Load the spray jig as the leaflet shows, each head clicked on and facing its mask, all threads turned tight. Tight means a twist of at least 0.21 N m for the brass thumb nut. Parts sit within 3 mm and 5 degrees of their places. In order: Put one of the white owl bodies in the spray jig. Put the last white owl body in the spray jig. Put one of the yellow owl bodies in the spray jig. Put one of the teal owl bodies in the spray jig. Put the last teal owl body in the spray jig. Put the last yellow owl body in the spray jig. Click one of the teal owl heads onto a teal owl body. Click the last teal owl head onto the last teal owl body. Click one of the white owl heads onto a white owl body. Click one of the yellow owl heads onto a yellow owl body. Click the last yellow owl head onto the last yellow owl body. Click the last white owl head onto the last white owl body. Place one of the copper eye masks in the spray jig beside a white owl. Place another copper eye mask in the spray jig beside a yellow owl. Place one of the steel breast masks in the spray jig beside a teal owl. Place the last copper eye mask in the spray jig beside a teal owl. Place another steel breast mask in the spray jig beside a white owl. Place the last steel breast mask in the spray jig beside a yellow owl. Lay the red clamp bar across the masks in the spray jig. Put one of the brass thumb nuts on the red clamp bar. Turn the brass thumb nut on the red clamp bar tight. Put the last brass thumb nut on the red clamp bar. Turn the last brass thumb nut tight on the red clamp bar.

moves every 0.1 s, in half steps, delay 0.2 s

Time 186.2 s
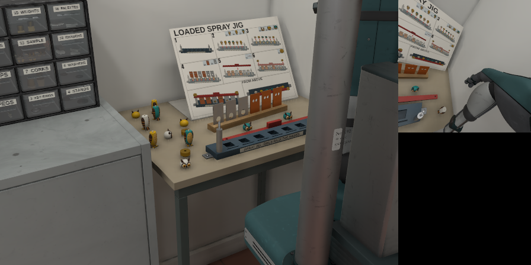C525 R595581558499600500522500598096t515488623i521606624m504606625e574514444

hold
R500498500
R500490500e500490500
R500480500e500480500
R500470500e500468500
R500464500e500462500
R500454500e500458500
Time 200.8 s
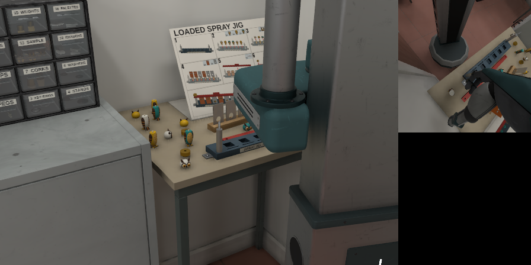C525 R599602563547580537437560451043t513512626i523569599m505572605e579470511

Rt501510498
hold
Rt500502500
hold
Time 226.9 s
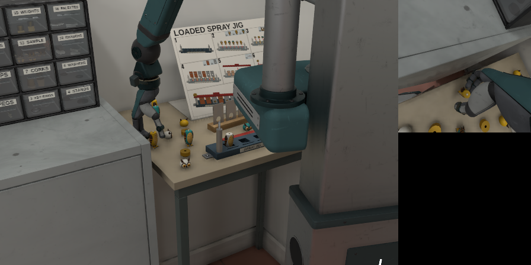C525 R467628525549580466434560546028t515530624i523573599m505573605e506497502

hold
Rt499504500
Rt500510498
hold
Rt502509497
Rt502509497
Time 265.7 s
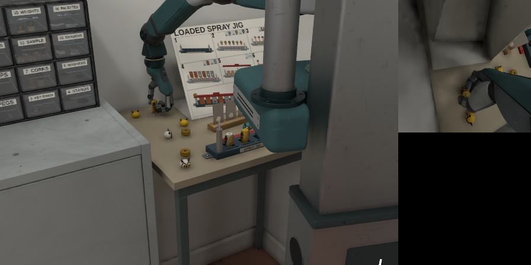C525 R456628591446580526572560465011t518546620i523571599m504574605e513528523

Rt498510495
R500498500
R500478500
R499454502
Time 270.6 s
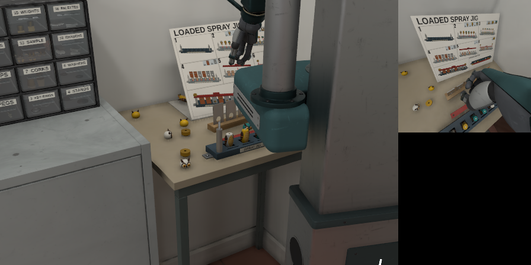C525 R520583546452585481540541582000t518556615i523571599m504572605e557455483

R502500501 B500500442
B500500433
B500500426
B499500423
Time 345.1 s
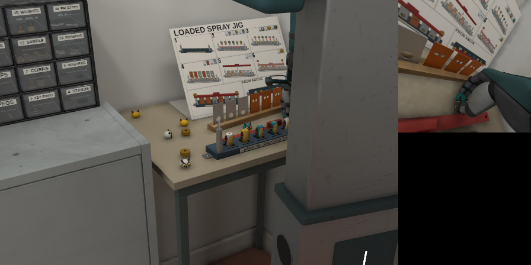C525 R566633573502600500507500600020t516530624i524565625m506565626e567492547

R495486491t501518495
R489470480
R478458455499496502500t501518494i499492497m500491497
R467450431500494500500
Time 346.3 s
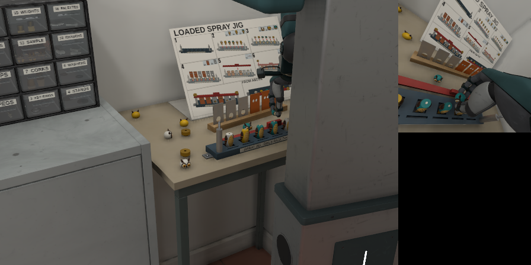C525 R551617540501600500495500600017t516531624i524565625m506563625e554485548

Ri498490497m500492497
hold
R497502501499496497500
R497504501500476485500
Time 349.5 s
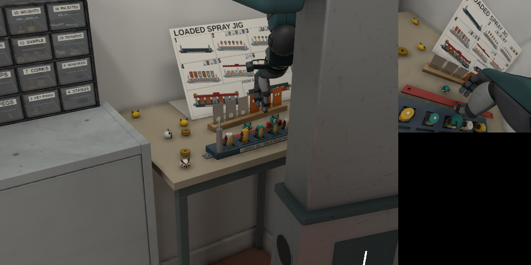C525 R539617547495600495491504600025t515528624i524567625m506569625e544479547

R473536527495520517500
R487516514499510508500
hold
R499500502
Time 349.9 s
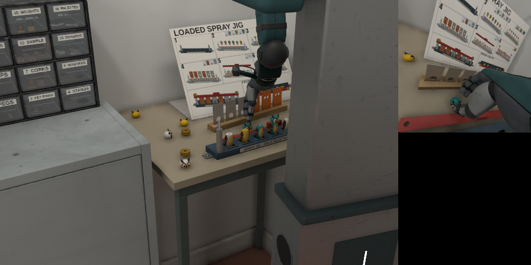C525 R533625553481598492506509599027t515526624i524568625m506568625e541485546

R500500500500500500500
R500502500
R500512500500502500500
R502522501
R503526499
R500522500
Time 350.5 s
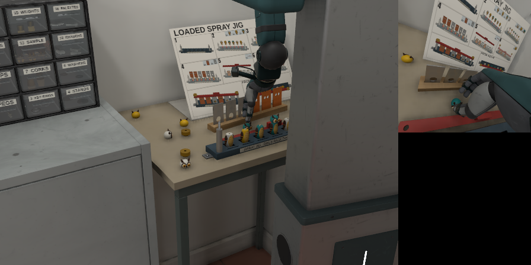C525 R532627553481598493507509599027t515526624i524568625m506568625e541488546

R501520498
R500518500
hold
hold
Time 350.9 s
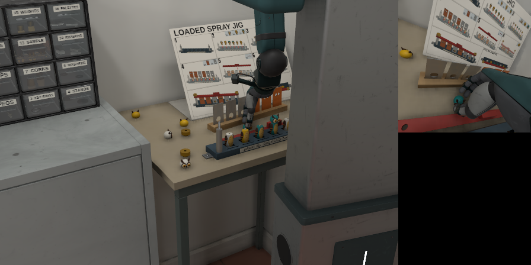C525 R533631553481598493507509599027t515526624i524568625m506568625e541492546

hold
Rt500505500i500495500m500495500
hold
Rt500505500i500495500m500495500
Rt500500499m501500500
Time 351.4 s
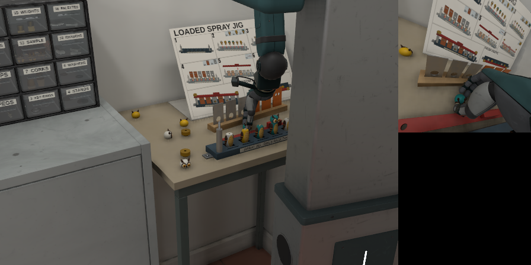C525 R533632553481598493507509599023t515528624i524566625m506566625e541492546

Rt500504499m500498499
Rt500509498i499497499m500497499
Rm499496499
Rt501509498i499496499
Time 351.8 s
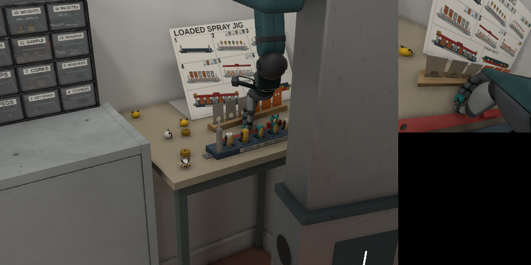C525 R533632553481598493507509599021t515528624i524564626m507565625e541492546

Rm500495498
Ri500495499
hold
Rt500508498m500496499
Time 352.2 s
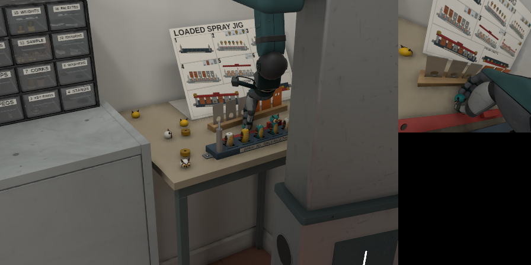C525 R533632553481598493507509599019t515530624i523564626m506564625e541492546

hold
hold
Rt501513497i499494498m500494498
Rt501518494i498491497m499492496
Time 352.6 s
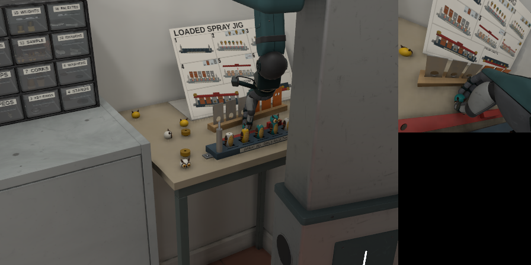C525 R533632553481598493507509599019t515530624i524563626m506564625e541492546

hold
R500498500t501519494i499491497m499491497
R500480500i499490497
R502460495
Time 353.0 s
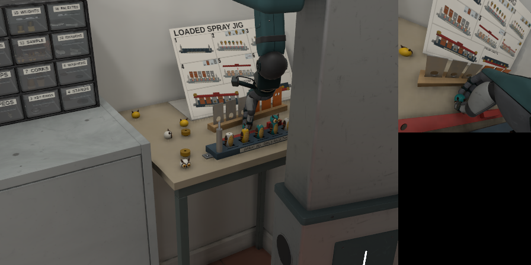C525 R533632553481598493507509599017t516531624i523563625m506563625e541492546

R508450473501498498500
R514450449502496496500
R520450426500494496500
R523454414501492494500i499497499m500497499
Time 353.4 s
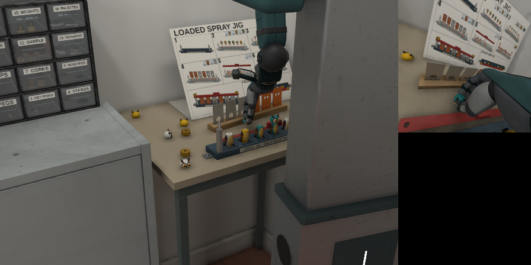C525 R534624550482598493506508599000t516543621i523556623m506557623e541484546

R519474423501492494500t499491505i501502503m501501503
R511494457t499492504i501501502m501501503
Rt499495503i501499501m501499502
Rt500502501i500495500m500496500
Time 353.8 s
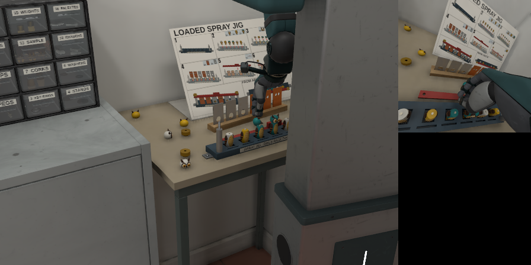C525 R538617534486599493501508600000t515542622i523556625m506555624e542483547

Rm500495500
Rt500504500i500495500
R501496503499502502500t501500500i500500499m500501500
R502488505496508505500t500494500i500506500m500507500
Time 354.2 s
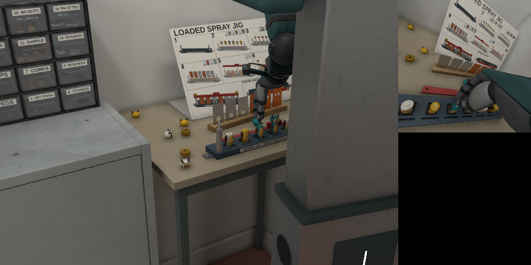C525 R538617534486599493501508600000t515541624i524552626m506552625e542484547

R501484512491520509500t500486500i501512501m500513500
R503490523483542519500t500483500i500514501m500514500
R506502531477558527500i500513500m500513500
R506508536474566528500i499509499
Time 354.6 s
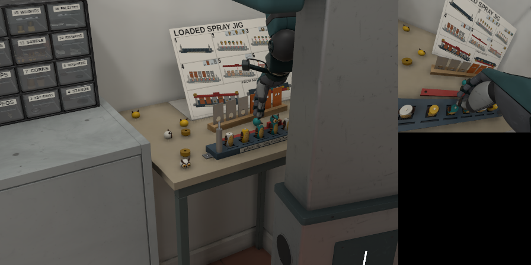C525 R538615535480597490511512599012t515533625i524560626m506560625e543479547

R507512538473568527500t500497500
R507510538473570525500
R506510536475570522500
R506510536474570519500
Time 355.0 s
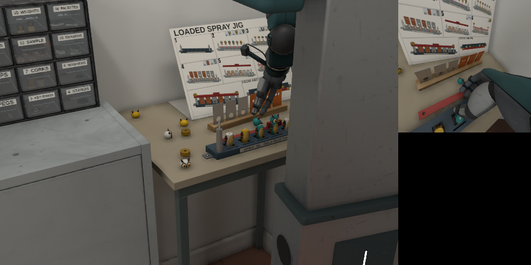C525 R538616543456589488550536579032t515523624i523570625m506570625e547475547

R506510536475572517500
R506510536474572515500
R504510535475572511500
R503510537474574508500
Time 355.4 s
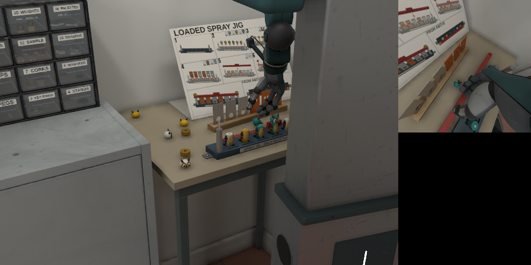C525 R538618550440580500574555537033t515523625i523571625m506571625e547473547

R502508536476572505500
R500508530478564501500
R498506523483548499500
R499502513492526499500
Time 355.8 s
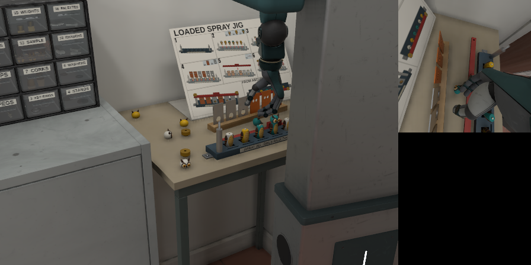C525 R538620558441578518577562486033t515523625i523571625m506571625e546473547

R499500506
R500500500500500500500
hold
R500504500500494500500
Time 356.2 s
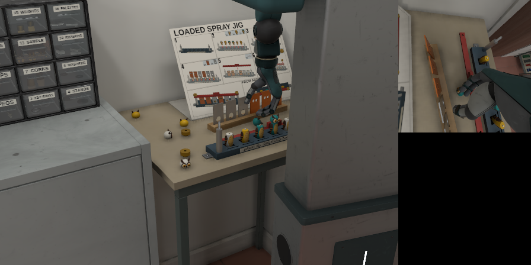C525 R538621561444580523574560470033t515523625i523571625m506571625e546473547

R500512500500476500500
R500520500500466500500
R497520501500476500500
R493516501
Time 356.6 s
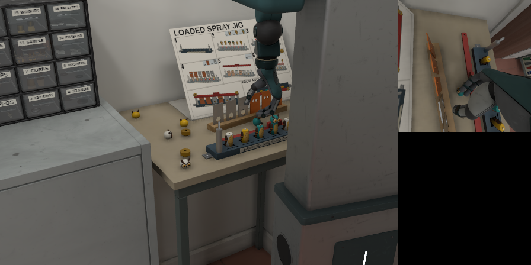C525 R538622561442580516577560478033t515523625i523571625m506571625e546476547

R484510506m500505502
R477508507m501508503
R475508507m501512504
R478508505m501514505
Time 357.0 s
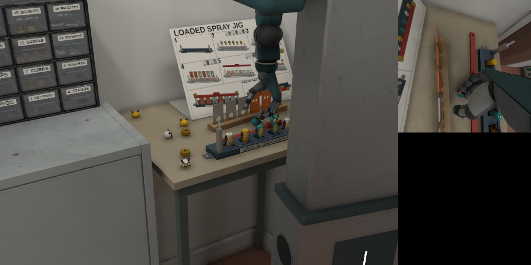C525 R536624561441580512578560483029t515523625i523571625m506562622e544477547

R483500503m500504501
R485494504
R489482504
R495472502
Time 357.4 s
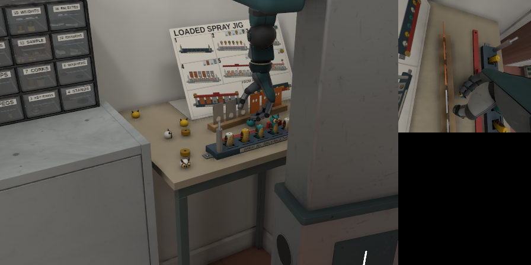C525 R533624561441580512578560483034t515523625i523571625m507572625e542477546

R500478500m500498500
hold
hold
hold
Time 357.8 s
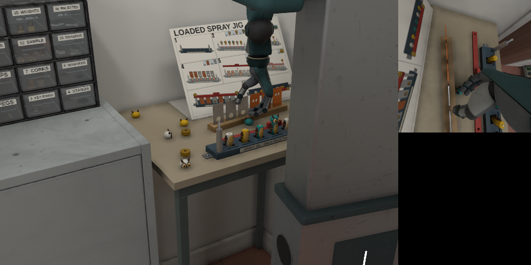C525 R532620562441580513578560483034t515523625i523571625m507573626e541474546

hold
hold
R507502503500474500500
R513504506500450500500
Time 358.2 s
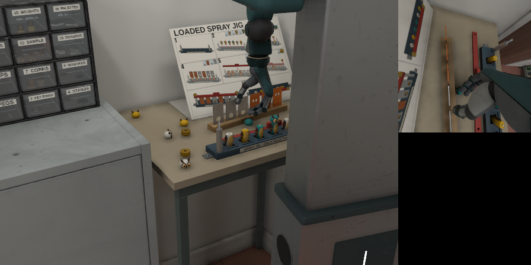C525 R532621562441580513578560483034t515523625i523571625m507572626e541474546

R518506508500436500500
R518508508500430500500
R517514510500430500500
R514522508500436500500
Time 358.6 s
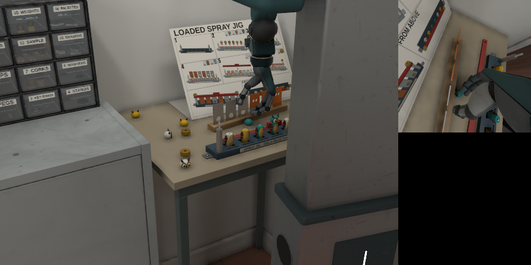C525 R534621562440580491579560511034t515523625i523571625m507572626e546475547

R509530504500460500500
R504534502500484500500
R495526496
R490514493
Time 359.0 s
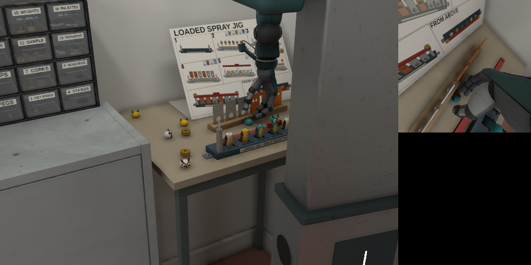C525 R537627563448580470570560539034t515523625i523571625m507572626e548481548

R482506487502498501500
R475502482502496501500
R470500478500492500500
R469500477500492500500
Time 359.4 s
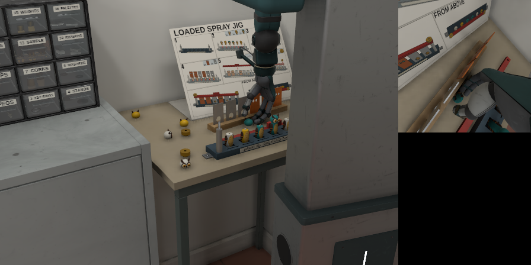C525 R534629561448580469569560540033t515523625i523571625m507572626e545483547

R468500475500490500500
R467500476500490500500
R469500477500492500500
R474500480500492500500
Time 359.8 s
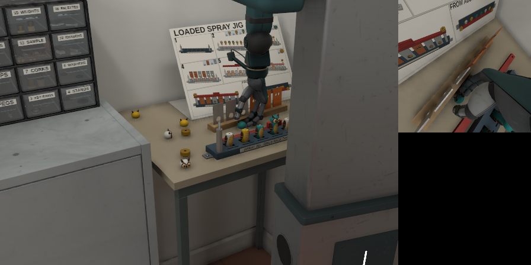C525 R528629556450580466566560545033t515523625i523571625m507572626e539483546

R485498489
R495498498
R500500500
hold
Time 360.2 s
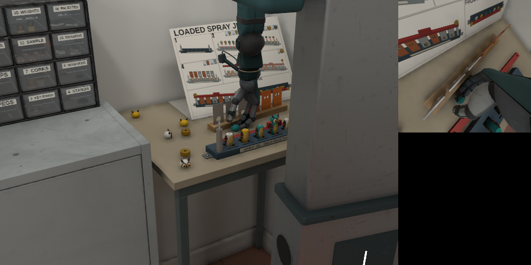C525 R523629552452580464564560548034t515523625i523571625m507572626e535482545

R496500498
R483498488
R471498476
R459500469
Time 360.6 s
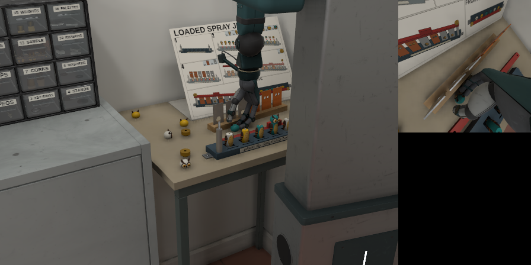C525 R523629552452580464564560548034t515523625i523571625m507572626e535482545

R452500465
R451500463
R451500463500498500500
R451500463
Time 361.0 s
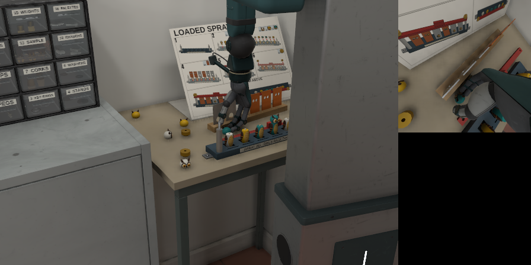C525 R515629547452580464564560548034t515523625i523571625m507572626e527482542

R452500465
R454500466500498500500
R461498470
R481490485
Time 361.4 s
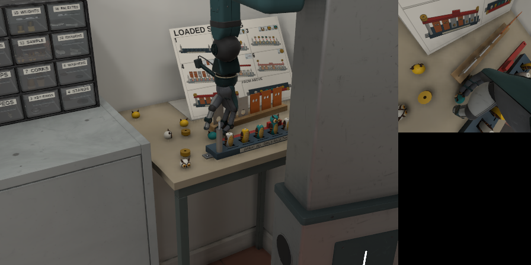C525 R505629539452580464564560548034t515523625i523571625m507572626e516482537

R500480500
R508468506
R506460505
R504472502
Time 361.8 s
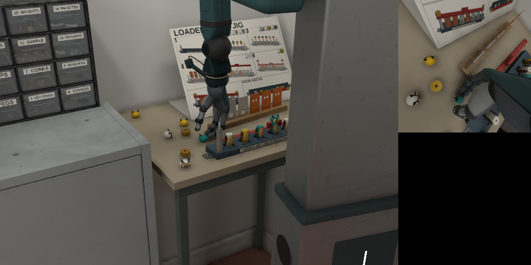C525 R501627535452580463563560549033t515523625i523571625m507572626e512478535

hold
R500500500
hold
R498498499500504500500
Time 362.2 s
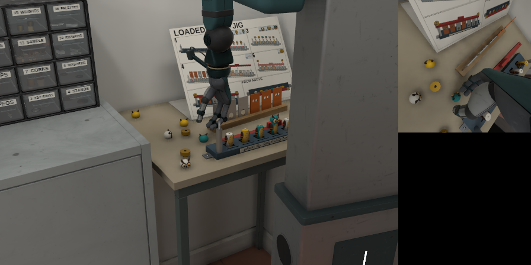C525 R501622536452580463563560549033t515523625i523571625m507572626e512474535

R491494491500524500500
R482490486500544500500
R478490481500554500500
R477490483500552500500
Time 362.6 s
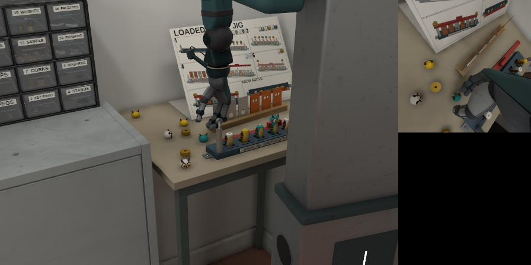C525 R500621535449580469568560541033t515523625i523571625m507572626e510473533

R485494489500532500500
R495498498500512500500
hold
hold
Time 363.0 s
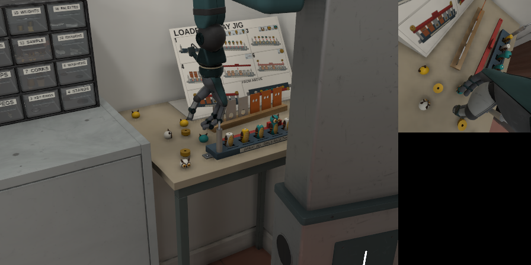C525 R496620533442580485577560520033t515523625i523571625m507572626e506472530

R500514500
R500530500
R501534498
R500524500500496500500
